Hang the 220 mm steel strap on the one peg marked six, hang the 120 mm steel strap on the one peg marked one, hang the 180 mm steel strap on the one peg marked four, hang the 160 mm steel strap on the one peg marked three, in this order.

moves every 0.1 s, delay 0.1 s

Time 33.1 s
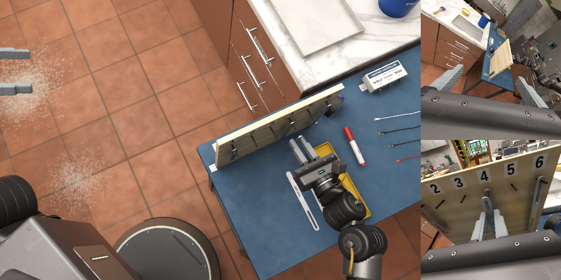C575 R552726310460526588591499542015e574711187 L405671334590538518535459415110e317684277

R472500496
R477500498
R486500500
R493500502
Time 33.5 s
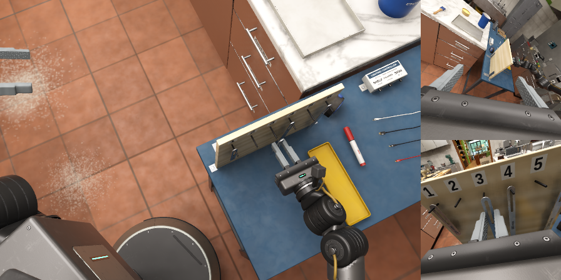C575 R543726309460526588591499542015e572714186 L405671334590538519535459415110e317684278

hold
hold
hold
hold
R499499500500499501500
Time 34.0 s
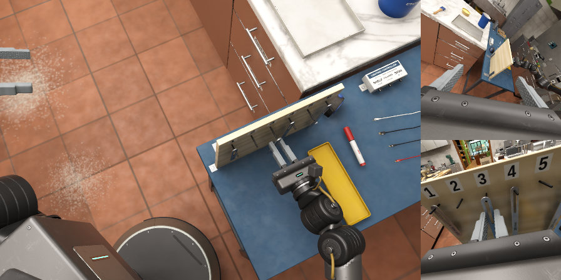C575 R542726309460526588591499542015e571715186 L405671334590539519535459415110e317684277

R499499502
R498499505
R497500507
R496500508
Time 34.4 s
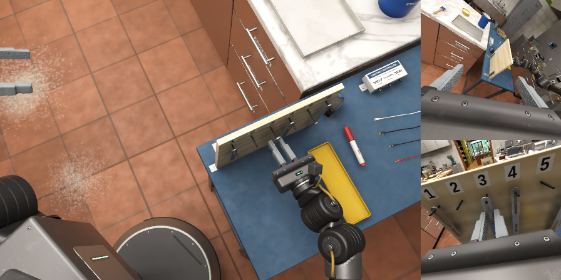C575 R541726311459526587590500543015e571714187 L405671334590539519535459415110e317684277

R496501508
R496502508
R497503506
R498503504
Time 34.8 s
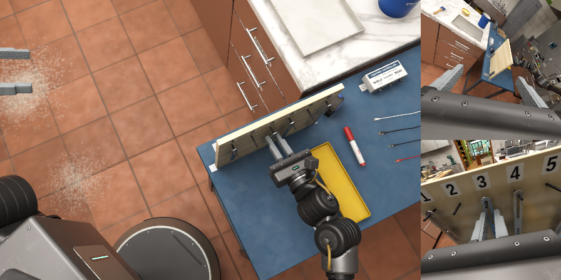C575 R539726314459526587590500543015e570715191 L405671334590538519535459415110e317684277

R499503502
R499502501
hold
hold
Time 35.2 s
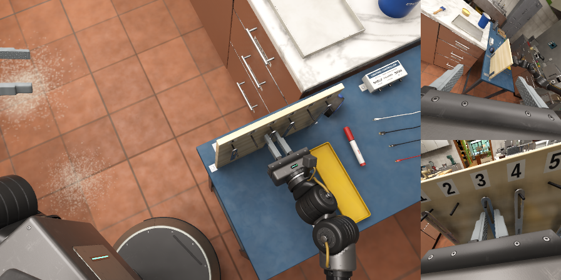C575 R539727315459526587590500543015e569715192 L405671334590538519535459415110e317684277

hold
R500500500500500500519
hold
hold
hold
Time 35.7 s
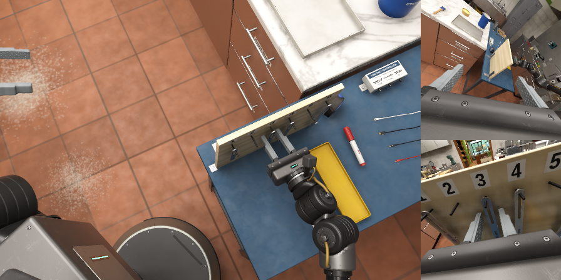C575 R539727315459526587591500543034e569715192 L405671334590538519535459415110e317684277

R502499496
R505497490
R509495481
R513493473
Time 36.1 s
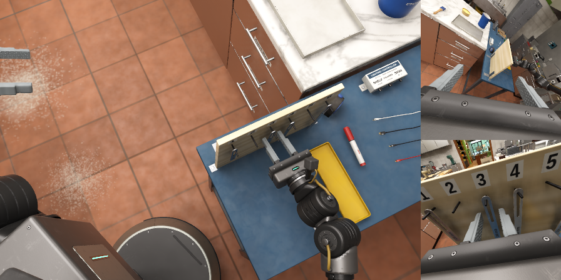C575 R541726311459526587591500542034e571715188 L405671335590538518535459415110e317684277

R517490465500500500540
R520487459
R522484455500500500540
R522484454500499500540
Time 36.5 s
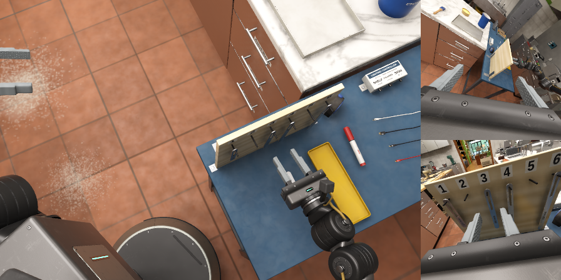C575 R548721295459526588591500542054e576711172 L405671335590538518535459415110e317684277

R520485457500499500540
R517487462500499500540
R513489471501500500528
R510493479
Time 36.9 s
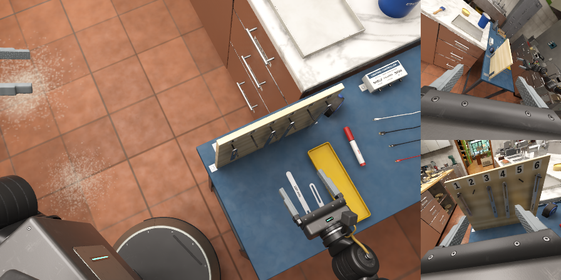C575 R555716279459526587591500542110e579704156 L405671334590538518535459415110e317684277

R506496488
hold
hold
hold
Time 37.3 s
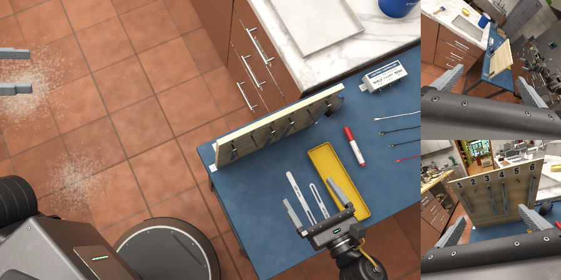C575 R557715276459526588591500542110e580703153 L405671334590538519535459415110e317684277

hold
hold
hold
hold
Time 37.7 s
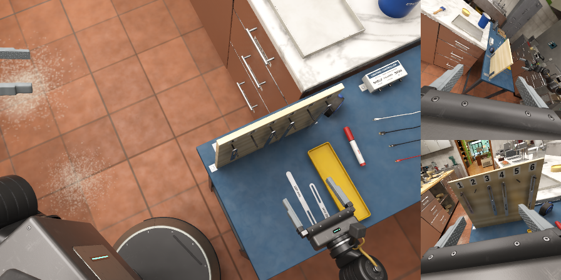C575 R557715276459526588591500543110e580703153 L405671334590538519535459415110e317684277

hold
hold
hold
hold
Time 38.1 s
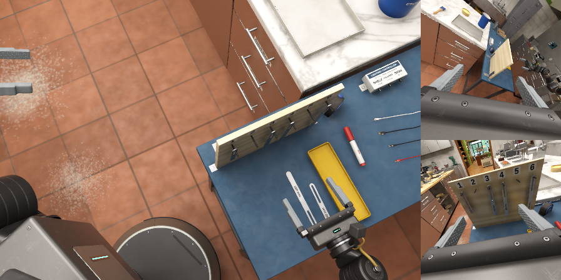C575 R557715277459526588591500543110e580703153 L405671334590539519535459415110e317684277

done
